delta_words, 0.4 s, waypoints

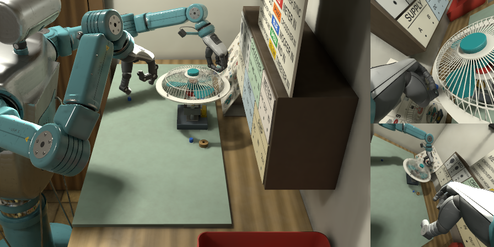R -111 526 979, 0 100 0, 71 0 71, 40, tips 15 9 115, 15 84 117, 6 44 74. L 121 704 1435, 2 100 -1, -77 2 64, 0, tips 18 -41 105, 20 -50 106, 7 -44 66. Base. Camera 1671, 0 54 84, 100 -1 0

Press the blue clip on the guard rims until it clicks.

R right 2 away 1 tipaway 0 close 1t500500500m500500500 L down 10 away 1 tipaway 1 tipleft 1 open 1t504476482i505522482m500499496 B500500500
